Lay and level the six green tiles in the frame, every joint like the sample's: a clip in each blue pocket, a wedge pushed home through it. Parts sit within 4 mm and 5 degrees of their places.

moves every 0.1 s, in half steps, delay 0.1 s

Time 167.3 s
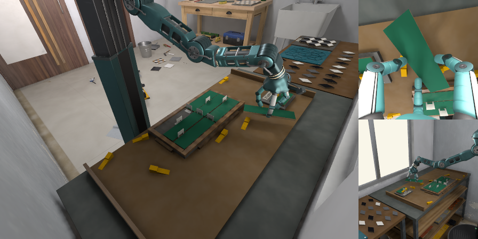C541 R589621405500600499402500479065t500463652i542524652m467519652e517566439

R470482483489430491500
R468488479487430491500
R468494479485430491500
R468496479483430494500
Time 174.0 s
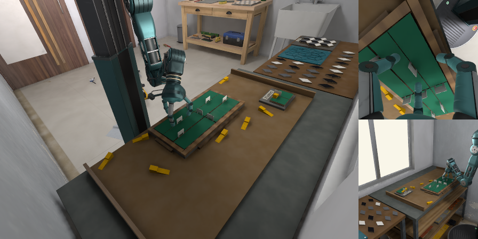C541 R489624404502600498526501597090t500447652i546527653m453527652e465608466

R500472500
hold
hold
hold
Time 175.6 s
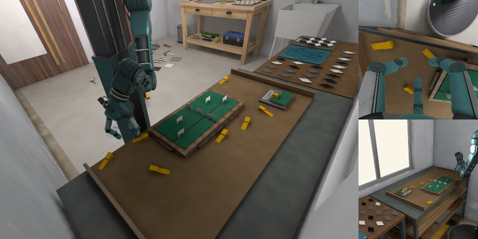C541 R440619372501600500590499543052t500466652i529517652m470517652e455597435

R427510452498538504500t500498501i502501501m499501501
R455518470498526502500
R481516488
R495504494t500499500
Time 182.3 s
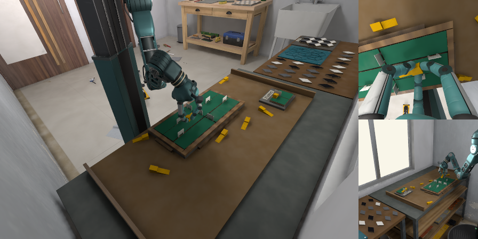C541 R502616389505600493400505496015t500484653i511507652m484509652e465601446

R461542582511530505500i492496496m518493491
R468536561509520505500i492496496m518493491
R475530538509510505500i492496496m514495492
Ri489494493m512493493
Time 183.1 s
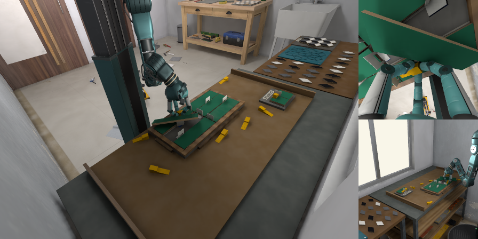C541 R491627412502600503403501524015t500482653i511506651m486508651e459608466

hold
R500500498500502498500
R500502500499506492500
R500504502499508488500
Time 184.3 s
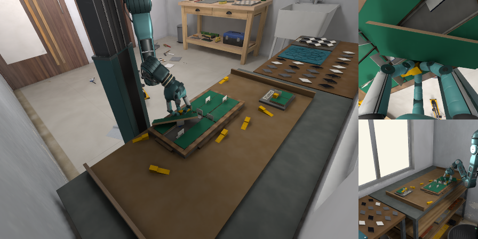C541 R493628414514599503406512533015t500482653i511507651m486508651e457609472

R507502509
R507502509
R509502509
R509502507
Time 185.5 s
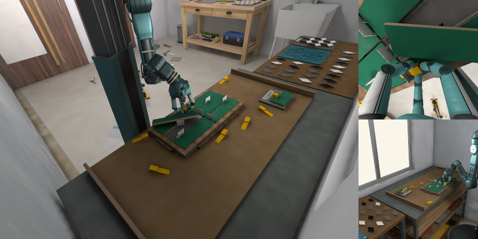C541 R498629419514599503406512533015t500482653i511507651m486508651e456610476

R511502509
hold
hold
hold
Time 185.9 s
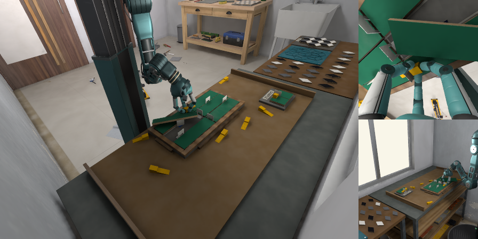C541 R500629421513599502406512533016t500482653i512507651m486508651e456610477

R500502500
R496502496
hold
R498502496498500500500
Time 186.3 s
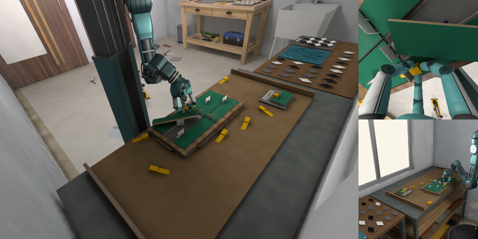C541 R499629421514599503406512533015t500482653i511506651m486508651e456610477

hold
hold
R500500500500500500500
hold
hold
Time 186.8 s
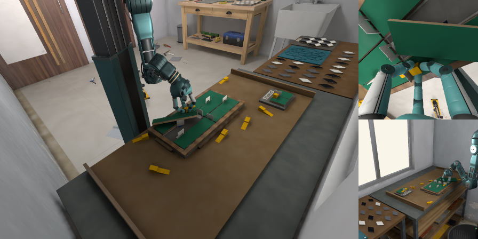C541 R499629421514599502406512532015t500482653i511506651m486508651e456610477

hold
Rt500512495i490494495m510495496
Rt500505498i496497498m504498498
Rt500499500i501500500m499500500
Rt500499500
Rt500499500i502501500m499501500
Rt500498500i502501500m498501500
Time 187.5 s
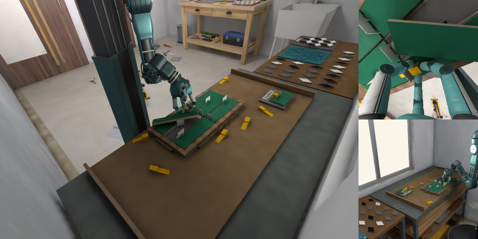C541 R499629421514599502406512532019t500479653i512507651m484509652e456610477

Rt500496499i505503500m496502500
Rt500490499i513508501m489506500
Rt500488499i520512501m483510500
Ri521512502m484509501
Ri519511502m494503501
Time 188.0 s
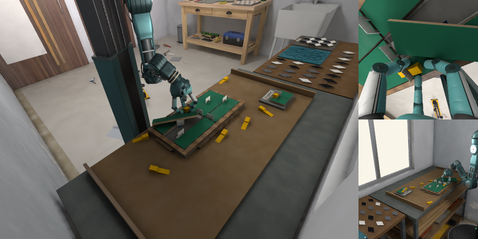C541 R499629421514599502406513532044t500468652i523513650m471517652e456610477

Ri515509502m501499500
Ri513507502
R498504496i511506503m502499500
hold
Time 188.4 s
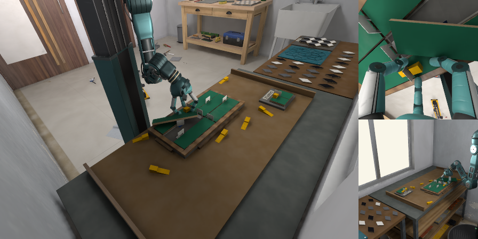C541 R499628421514599502406512532055t500466652i532519650m469518652e456610477

R498498496i508505503
R498494498i507504504
R498486498
R500478498i503502502
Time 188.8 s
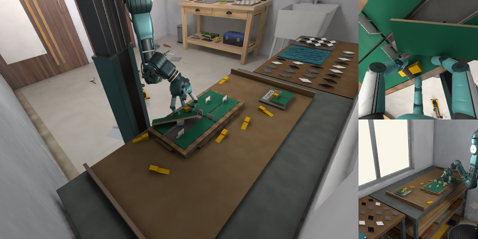C541 R499627420514599502406512532058t500466652i536521653m470517652e457610476

R497466490500504500500i500500501
R492458479500510502500i496498500
R479466448502520504500i493496498
R468482417505528506500i493496498
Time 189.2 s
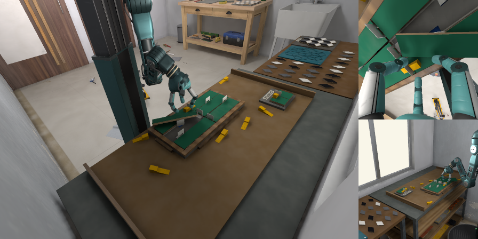C541 R498620417513599501408512537058t500466652i536521654m470517652e458609471

R458494393505536506500i495497498
R453498384503538508500
R451498380501540508500
R453498380501540508500
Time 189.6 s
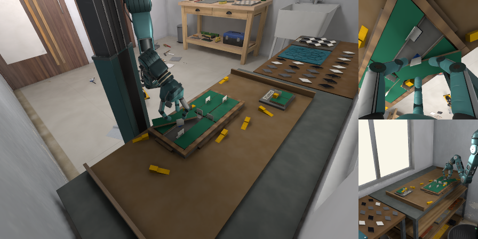C541 R489619396509600502419506559053t500466652i531518652m470517652e460606456

R453500380501540506500
R453500380499540508500
R451500380499540508500
R453500380499540508500
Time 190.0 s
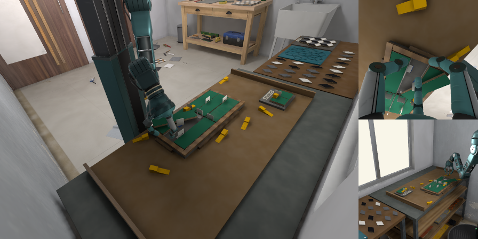C541 R479619371505600502439502579053t500466652i530518652m470517652e460599440

R455500388499538506500
R460502397497534506500
R469510423496526504500
R479518448496518504500
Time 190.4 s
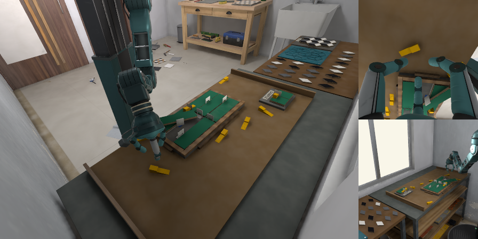C541 R471619351502600502459499591053t500466652i530518652m470517652e459589426

R492518475496510502500
hold
hold
hold
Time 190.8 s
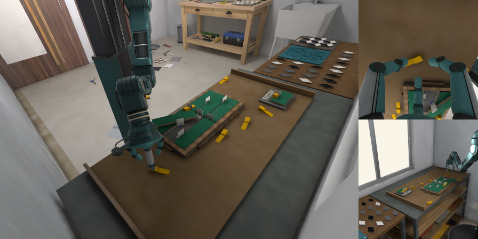C541 R468621344500600500467500594053t500466652i530518652m470517652e458586422

hold
hold
hold
R496516498t500504500i497498500m504498500
R491534495
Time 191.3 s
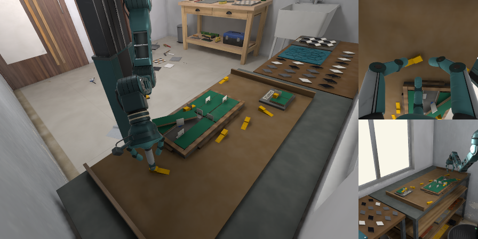C541 R468622344500600499467501594053t500466652i530518652m470517652e459587423

R491546495t500504500i496498500m504498500
R496546496t500504500i496498500m504498500
R498544500t500504500m504498500
R500540502t500504500i496498500m504498500
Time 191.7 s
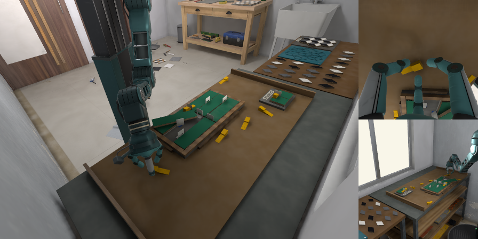C541 R467631343500600500467500594042t500472652i526515652m475515652e458588424

R500524502t500504500i497498500m504498500
R500508500t500504500i496498500m504498500
Rt500504500i496498500m504498500
Rt500504500m504498500
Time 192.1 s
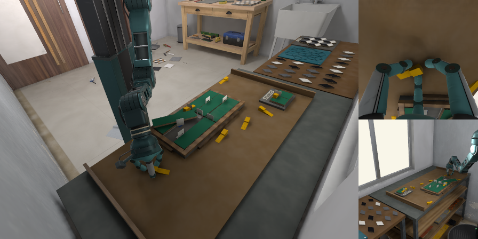C541 R467635343500600500467500594032t500477652i522513652m479512652e458589425

Rt500504500i496498500m504498500
Rt500504500i496498500m504498500
Rt500504500m504498500
Rt500499500i496498500m501500500
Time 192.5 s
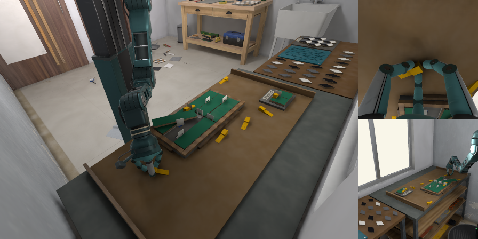C541 R467635343500600500467500594023t500481652i518510652m483510653e458589425

Ri496498500
Ri496498500m500500499
Ri496498500
Ri496498500
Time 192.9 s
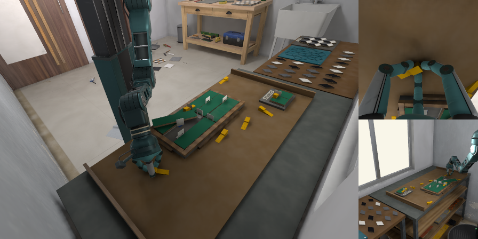C541 R467635343500600500467500594021t500479652i514508652m483510653e458589425

Ri496498500
Ri496497500
Ri495497500
Ri495497500
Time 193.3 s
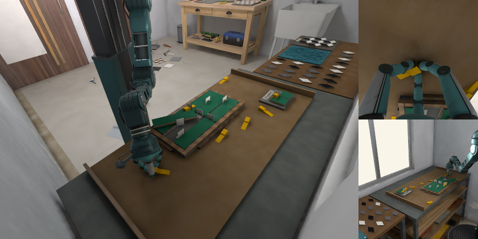C541 R467635343500600500467500594018t500479652i510506653m483510652e458589425

Ri495497499
Rt500503499i497498498m503498499
Rt500505498i495497496m506496497
hold
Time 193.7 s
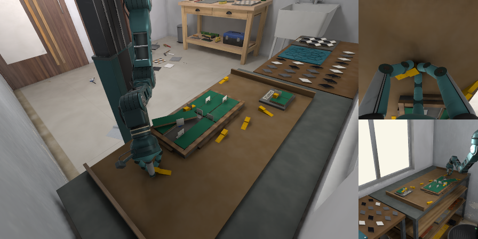C541 R467635343500600500467500594013t500480652i505503652m484510652e458589425

Rt500505498i495497496m506496497
Rt500506498i494497496m507496497
Rt500507497i494496496m508495496
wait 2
R502472502502494500500i493496496m509495496
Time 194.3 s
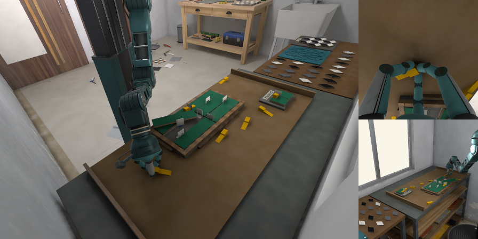C541 R467635343500600500467500594011t500481652i505503651m485509651e458589425

R505444508502484500500t500507497
R517422527500470500500t500508497i492495495m510495495
R533424555500460500500m511494495
R552448586502452498500t500509496i491495494m512493494
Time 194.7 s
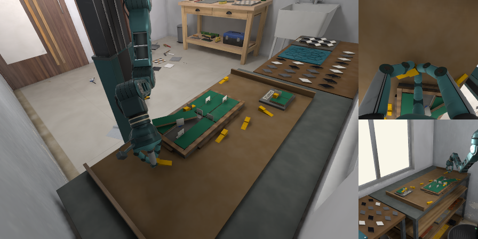C541 R469623346500600500454500589011t500481652i504502651m485509651e458588424

R566478608502450498500
R574500622502448500500
R576502624502448500500
R576502622504448498500
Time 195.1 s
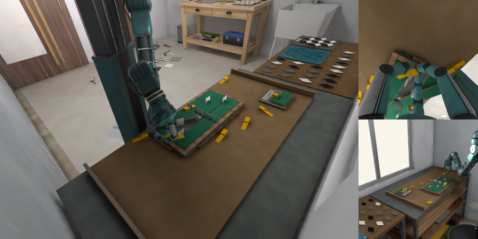C541 R482619368500600499426501567010t500482652i504502651m485509651e461595434

R573504620504450498500
R569512614504452498500
R562522601504456498500
R540538567502466498500
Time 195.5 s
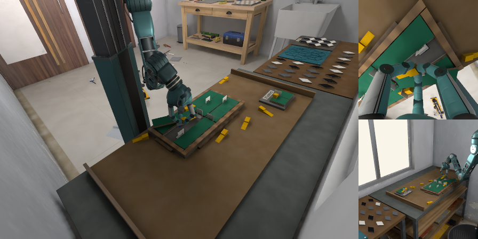C541 R496620392501600501407501538010t500482652i504502651m485509651e464602447

R521548532502478500500
R507536509502490500500
hold
hold
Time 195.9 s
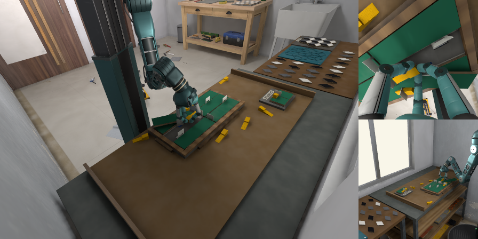C541 R500626398501600501403501525010t500481652i504502651m486508651e464605454

R500508504502500500500t500510495i492495495m510495495
hold
hold
hold
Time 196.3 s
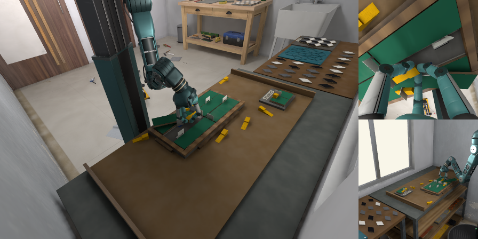C541 R500626398502600502403502524010t500481651i504503651m486508650e464605454

R500488504
R504470500498500502500
R525466484490502503500
R547476468480506506500
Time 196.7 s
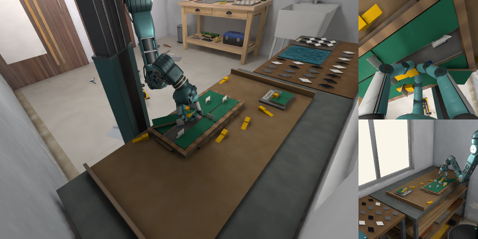C541 R501623398501600501403501524010t500482651i504502651m485509651e465604452

R559500462476506506500
R553524465476506506500
R534536477480504504500i493495496m511494495
R513538491486502503500
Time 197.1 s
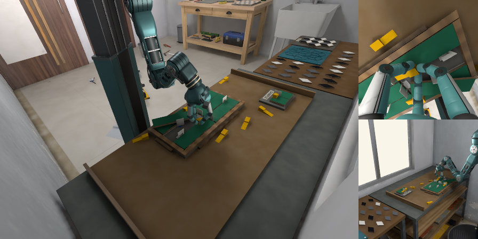C541 R512624390497599486404501528010t500482651i504502651m485509651e470603451

R502524500
R500510500i493495495m512494494
R500502500
hold
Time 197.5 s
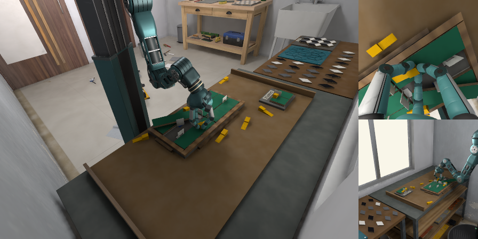C541 R513628389496598482404501529010t500482651i504502651m485509651e470604455

hold
Ri493494495m512494495
Ri493494495m512494495
Ri493494495m512494495
Ri493494495m512494494
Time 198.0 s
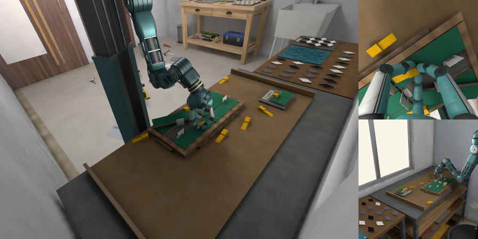C541 R512628389496598482404501529010t500482651i504502651m485509651e470604455

Ri493494495m512494494
Ri493494495m512494494
R504500502502500502500i493494495m512494494
R510498503507498505500i493494495m512494494
R513498505507498505500i493494495m512494494
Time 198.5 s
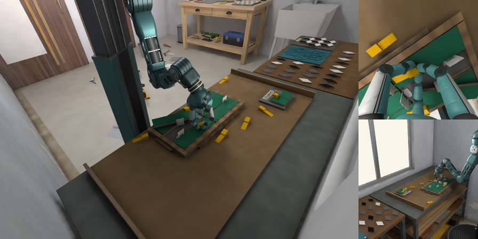C541 R513628390495598482404501529010t500482651i504502651m485509651e470604455

R511498507i493494495m512494494
R509500509i493494495m512494494
R507498509i493494495m512494494
R509500509i493494495m512494494
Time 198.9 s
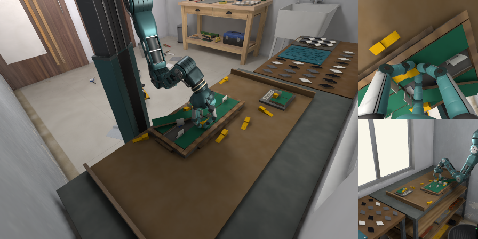C541 R515628391493599485404497528010t500482651i504502651m485509651e472603453

R511502513i493494495m512494494
R515504515i493494495m512494494
R518506518i492493495m512495494
R502500500i492493494m512495494
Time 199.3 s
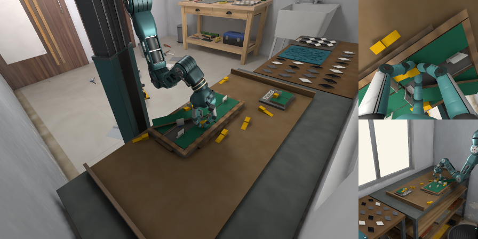C541 R515627391493598484404497528011t500482651i505503651m485508651e472603454

Rt500509497i488493492
hold
Rt500509496i490494493
hold
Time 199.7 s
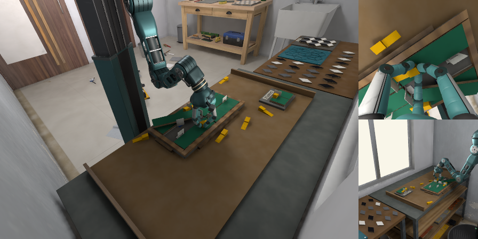C541 R515627391493599485404497528010t500482652i505503651m485508651e472603453

R502502504500500500500
R502502502
R498502496502500500500
R493500493i491495494m511493494
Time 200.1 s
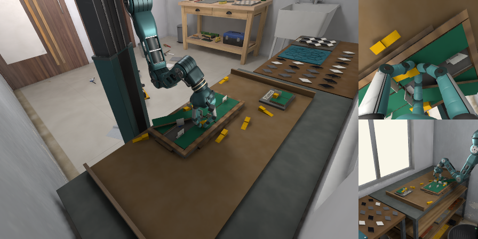C541 R515627391493599485404497528010t500482652i505503651m485508651e472603453

R489500489
R489500491500498500500
R493498495
hold
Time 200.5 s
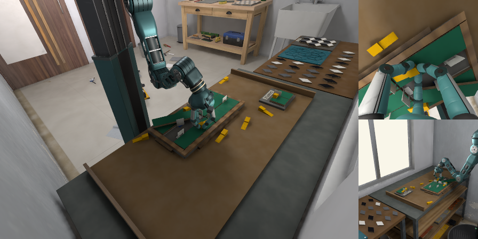C541 R513628389493599486404497527010t500482652i504503651m485508651e472603452

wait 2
Rt500510496i492495495m511492494
Rm511492494
Rm511492494
Rt500510495m511492494
Rm511492494
